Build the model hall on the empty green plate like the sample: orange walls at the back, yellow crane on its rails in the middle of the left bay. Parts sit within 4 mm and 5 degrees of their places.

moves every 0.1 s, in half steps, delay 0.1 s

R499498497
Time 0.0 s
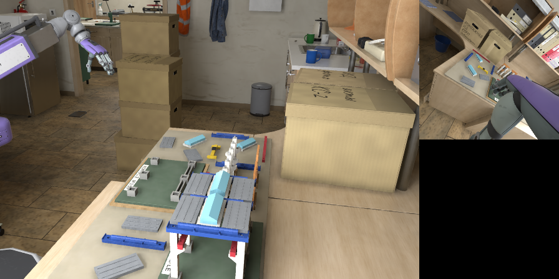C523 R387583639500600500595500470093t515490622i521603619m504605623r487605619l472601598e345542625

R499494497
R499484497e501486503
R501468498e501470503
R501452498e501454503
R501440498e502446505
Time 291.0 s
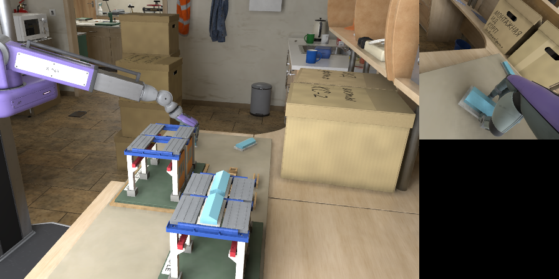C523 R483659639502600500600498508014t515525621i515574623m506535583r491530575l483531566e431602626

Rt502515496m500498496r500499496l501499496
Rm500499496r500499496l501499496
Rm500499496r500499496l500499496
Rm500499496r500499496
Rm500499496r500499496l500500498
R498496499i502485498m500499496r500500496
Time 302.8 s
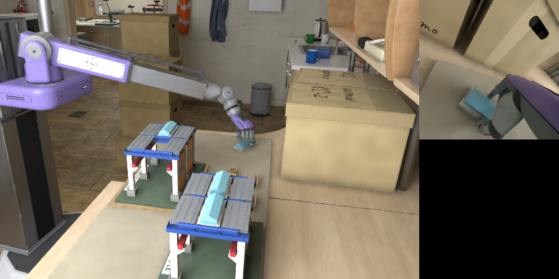C523 R546659632502600499574498433026t515516622i515578623m506536587r491531578l481532570e498603644

hold
Rt500499500
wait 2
Ri500504500
Rt500505500i500498500m500499499r500500499l501500500
Rt500500501i500503500m501500500r499500500l501500501
Rt500503500i500499500r499500500
Rt500503500r499500500
Ri499500500r500500499
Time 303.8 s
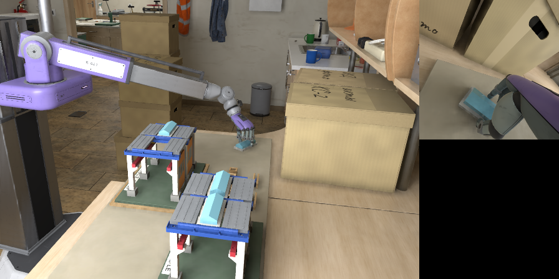C523 R546659632502600499574498433027t515515622i516579623m507536587r491531578l482532570e498603644

Rt500503500i499500500r501500499
Rt500502500m499500500
Ri500501500
Rt499502500
Rt499504500
Rt500504500
Rt500504500i500505500
Rt500504500
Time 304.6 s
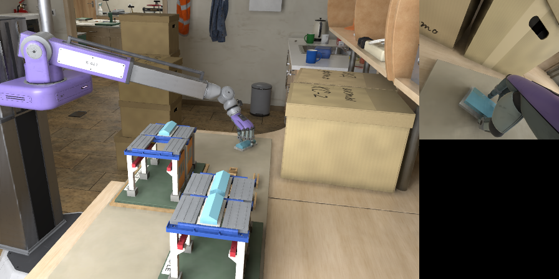C523 R546659632502600499574498433021t515522622i515580623m506536587r492532578l482532571e498603644

hold
Rt500504500
Rt500504500i500501500
Rt500504500
Rt500504500
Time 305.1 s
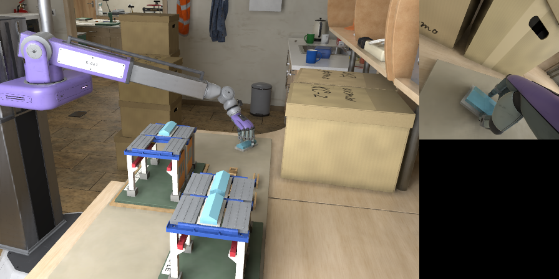C523 R546659632502600499574498433018t515527622i515584623m506536587r492532578l482532571e498603644

hold
Rt500504500
Rt501504498i500495500m500500499l500500499
Rt501510496i500489500m501498496r500499496l501499497
Rt502515494i501484500l502499496
Rm500498496r500499496l502499496
Rt501515495i501485499m500498496r500499496l502500496
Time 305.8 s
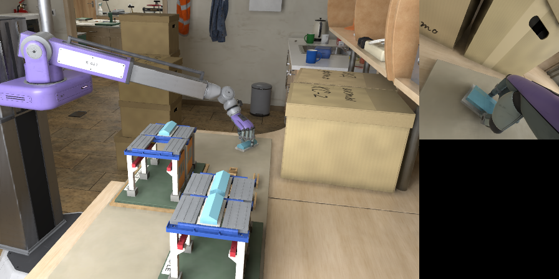C523 R546660632502600499574498433012t515531621i515580623m507535584r492531576l482531568e498603644

Rm500498496r500499496l501499496
Rt502515495m500499496r500499496l501499496
Rm500499496r500499496l501499496
Rm500499496r500499496l501500497
Rm500499496r500499496l500500497
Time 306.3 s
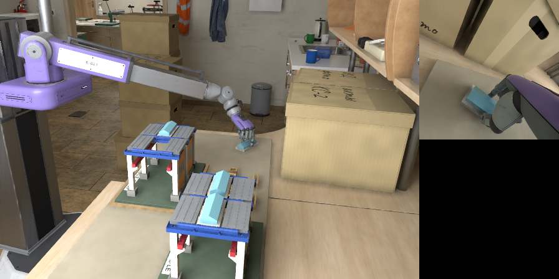C523 R546659632502600499574498433011t514531622i515579623m507533577r492529570l484530561e498603644

R498496499m500499496r500499496
R498494499
R498490499m500500497r500500496l500501499
R499484497
R497476492
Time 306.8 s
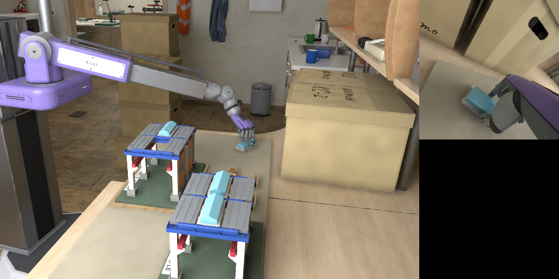C523 R546659632502600499574498433010t515530622i515579623m507532572r492528566l483530558e498602644

R494464481m500501498r500500497l501500500
R490448453500496500500
R484436425500492500500
R479432404500490500500
R475434398500490500500
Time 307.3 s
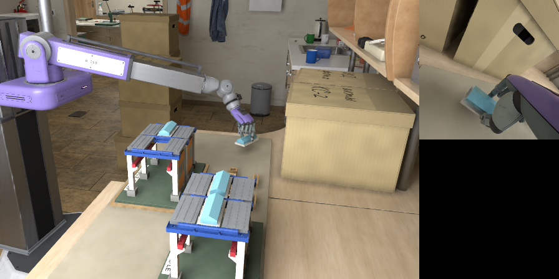C523 R544648622502600499576498436011t515530622i515579623m507533570r493528564l483531556e496594636

R469440396500490500500
R465440395500490500500
R459444394500490500500
R456444396498490499500
R451446398498488499500
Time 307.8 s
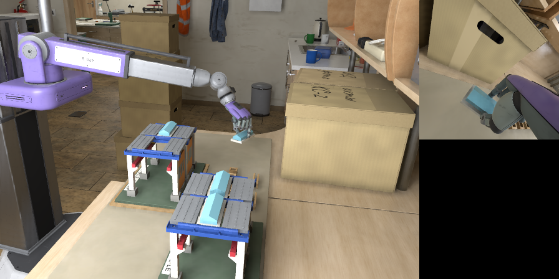C523 R536635597501600500582499442011t515530622i515579623m507533570r493528564l483531556e487582613

R446448400500488500500
R442448401500488500500
R438452404500490500500
R434452404500488500500
R429452406500488500500
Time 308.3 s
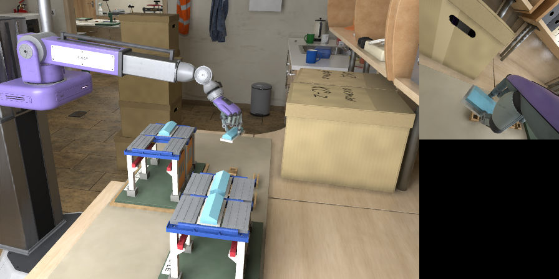C523 R523623574502600499587498451010t515531622i515579623m507533570r493528564l483531556e473572592

R425454411500488500500
R421456416500488500500
R417458419500488500500
R414460422499488502500
R408460426499488502500
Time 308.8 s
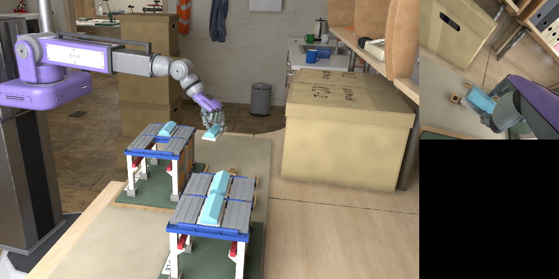C523 R505613553502600500592498460010t515531622i515579623m507533570r493528564l483531556e456563572

R405462430499486502500
R400464436500486500500
R397468439500486500500
R393474444500486500500
R393480451499486502500
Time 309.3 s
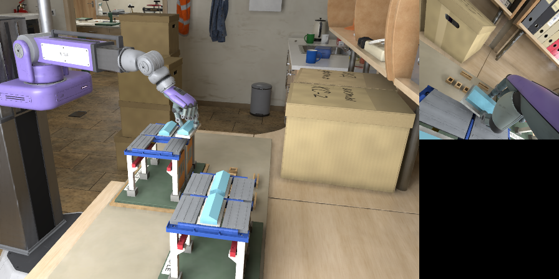C523 R482605538502600500596498471010t515531622i515579623m507533570r493528564l483531556e434556557

R394492458499488502500
R404508466499488502500
R429528477
R457538488500494500500
R482536495
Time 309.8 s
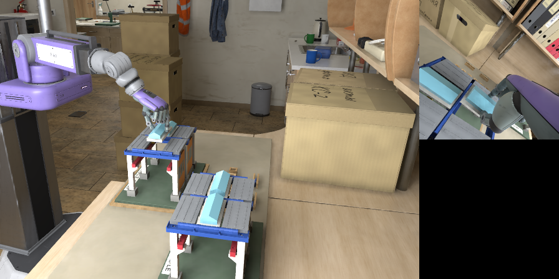C523 R461606529502600500598498479010t515531621i515579623m507533570r493528564l483531556e414556548

R494528500
R498514499
R500506500
hold
hold
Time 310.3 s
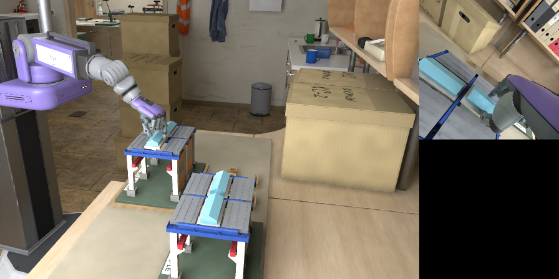C523 R459611529502600500598498481010t515531621i515579623m507533570r493528564l483531556e412561548

hold
R500498500499500502500
R499496502497500503500
R501498503495498502500
R501502503490496503500
R501506503
R499508502
